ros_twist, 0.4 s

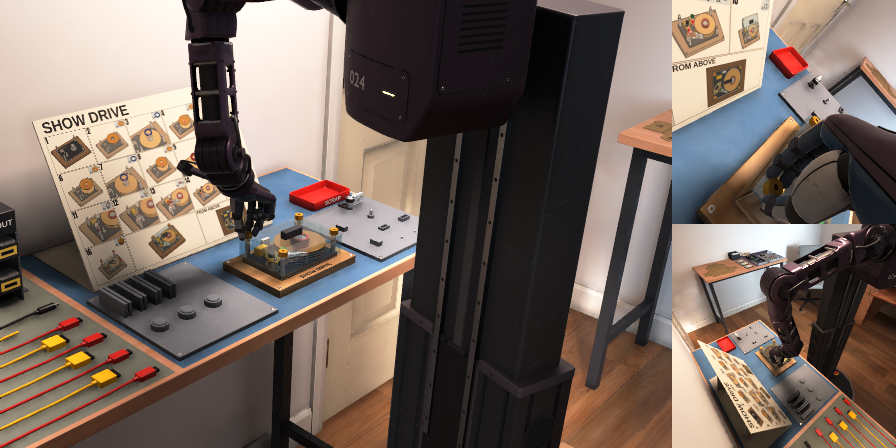R 27 -468 76, 0 0 -100, -91 -42 0, 12, tips 12 25 105, 20 49 106, 5 50 106, -8 34 55, -18 33 50. Base. Camera 719 799 754, -52 -75 -41, -83 55 6

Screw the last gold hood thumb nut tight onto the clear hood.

twist: {linear: {x: -0.002, y: 0.001, z: 0.000}, angular: {x: -0.01, y: 0.01, z: -0.67}}
gripper: {position: 0.000}
thumb: {thumb_x: 0.002, thumb_y: 0.025, thumb_z: -0.005}
index: {index_x: -0.001, index_y: -0.001, index_z: -0.004}
middle: {middle_x: 0.000, middle_y: 0.000, middle_z: -0.003}
ring: {ring_x: 0.000, ring_y: -0.001, ring_z: -0.005}
little: {little_x: 0.001, little_y: 0.000, little_z: -0.005}
cmd_vel: {linear: {x: 0.000, y: 0.000}, angular: {z: 0.000}}
